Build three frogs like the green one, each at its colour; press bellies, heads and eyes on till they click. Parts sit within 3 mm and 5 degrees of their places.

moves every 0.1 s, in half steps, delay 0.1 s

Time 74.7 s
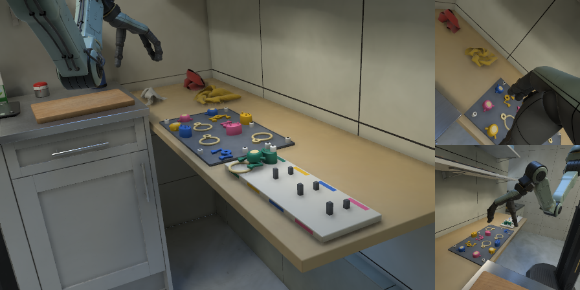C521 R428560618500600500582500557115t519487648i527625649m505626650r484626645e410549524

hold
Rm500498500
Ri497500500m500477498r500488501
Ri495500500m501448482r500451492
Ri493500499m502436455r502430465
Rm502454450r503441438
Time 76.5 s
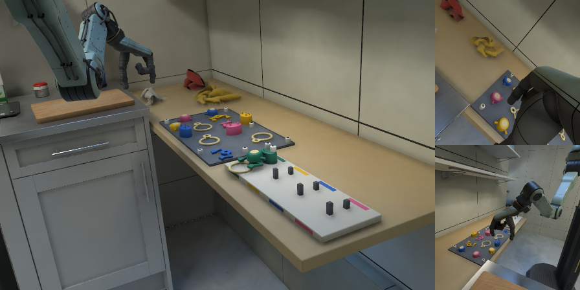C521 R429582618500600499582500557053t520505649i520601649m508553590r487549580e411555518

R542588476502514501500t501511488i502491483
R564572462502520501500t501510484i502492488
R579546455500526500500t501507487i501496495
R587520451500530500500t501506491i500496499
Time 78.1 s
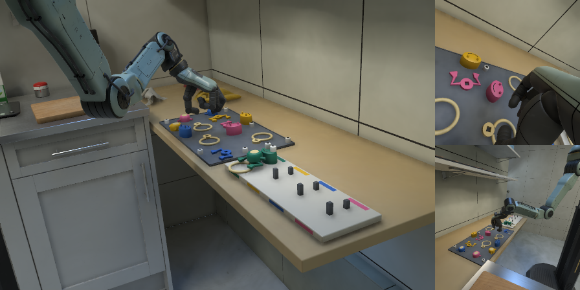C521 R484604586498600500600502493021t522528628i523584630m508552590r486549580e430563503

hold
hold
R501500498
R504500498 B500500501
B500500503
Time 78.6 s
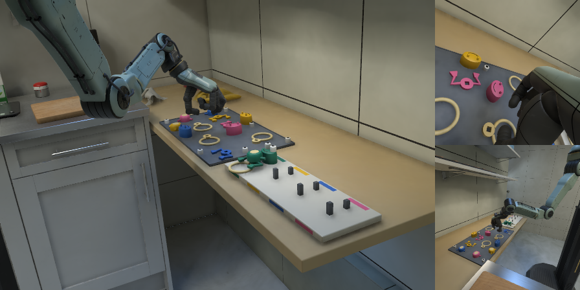C521 R485605586498600500600502494021t522528628i523584630m508553590r487549580e430564503

R504500498 B500500505
R505500496500502500500 B500500506
R506500495 B500500507
R510500493500502500500 B500500508
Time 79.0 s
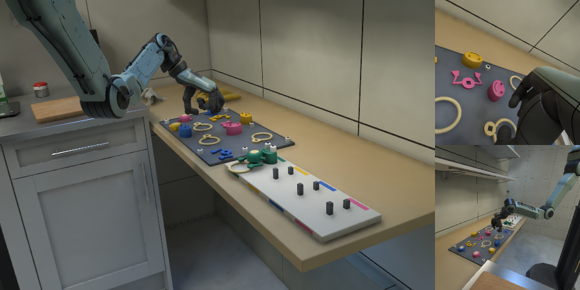C521 R484605587498600500600502494021t522528628i523584630m508553590r487549580e430564503

R513500492500502500500 B500500509
R516500492500504500500 B500500511
R518500488500504500500 B500500512
R522500486500504500500 B500500513
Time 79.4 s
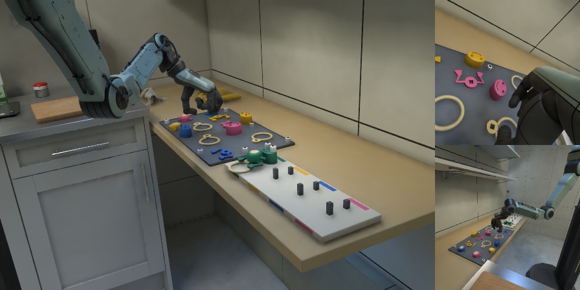C521 R482605588498600500600502495021t522528628i523584630m508553590r487549580e429564504

R525500486500506500500 B500500514
R526500484500506500500 B500500515
R529500484498506499500 B500500516
R530500482498506499500 B500500517
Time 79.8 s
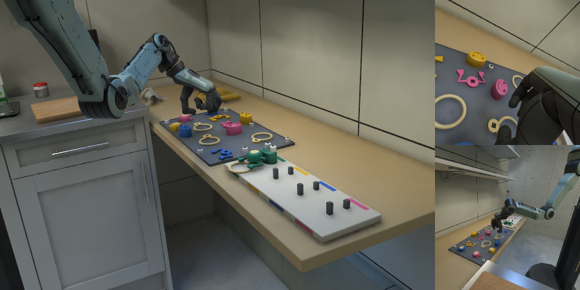C521 R481605588498600500600502495021t522528628i523584630m508553590r487549580e428564504

R531498480500506500500 B500500518
R535500478500506500500 B500500518
R538500478500506500500 B500500519
R539500476500508500500 B500500520
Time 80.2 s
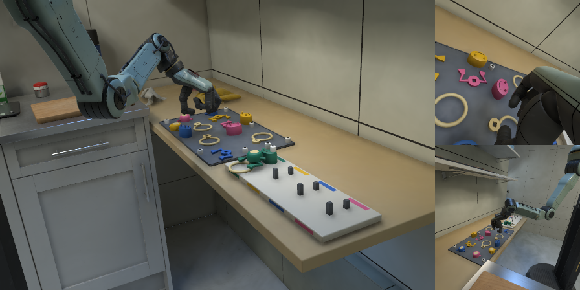C521 R481605588498600500600502496021t522528628i523584630m508553590r487549580e427564504

R538500478500508500500 B500500521
R541500477500508500500 B500500522
R542498476501508498500 B500500523
R543498474501510498500 B500500523
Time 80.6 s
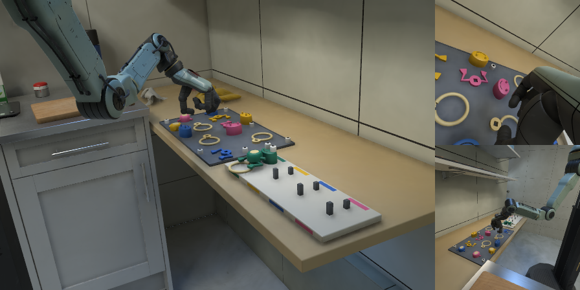C521 R480605589498600500600502497021t522528628i523584630m508553590r487549580e427564505

R546500474498510499500 B500500523
R547500472498510499500 B500500523
R548500471500510500500 B500500524
R548500471500508500500 B500500524
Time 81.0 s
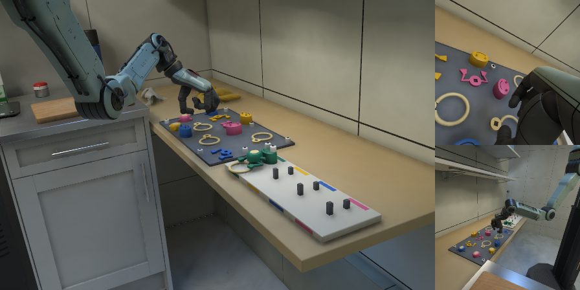C521 R480605589498600500600502496021t522528628i523584630m508553590r487549580e425565505

R550500472500508500500 B500500524
R550500472500510500500 B500500524
R547500472500510500500 B500500524
R548500471498510499500 B500500524
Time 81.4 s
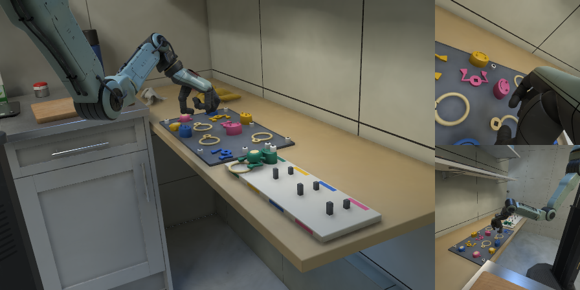C521 R480605589498600500600502497021t522528628i523584630m508553590r487549580e425565505

R550500472498510499500 B500500524
R550500472501510498500 B500500524
R548500471501510498500 B500500523
R548500471500510500500 B500500523
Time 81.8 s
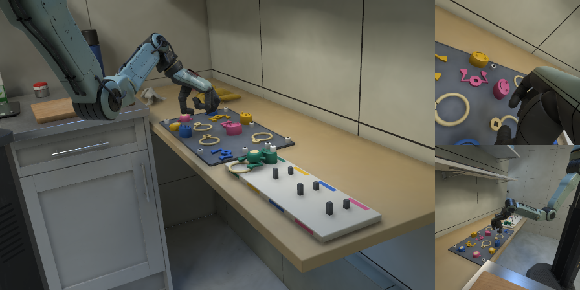C521 R480605589498600500600502497021t522528628i523584630m508553590r487549580e424565506

R547500472500510500500 B500500522
R546500474498510499500 B500500522
R547500472498508499500 B500500522
R546500474500508500500 B500500521
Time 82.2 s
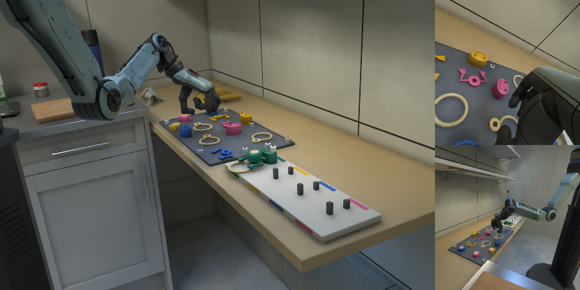C521 R480605589498600500600502496021t522528628i523584630m508553590r487549580e423565506

R543500474500508500500 B500500520
R543500474500510500500 B500500519
R540500475500510500500 B500500518
R539500476500508497500 B500500517
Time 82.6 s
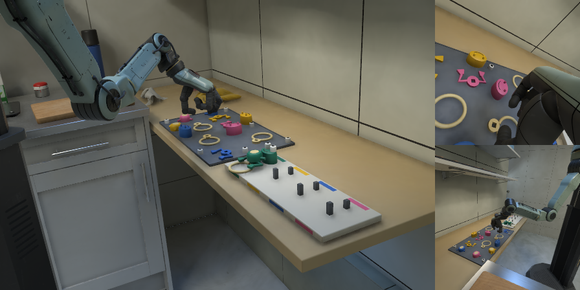C521 R481605588497600500600503495021t522528628i523584630m508553590r487549580e423565506

R538500478500506497500 B500500517
R534500480500506500500 B500500516
R532498479500508500500 B500500515
R531498480500506500500 B500500513
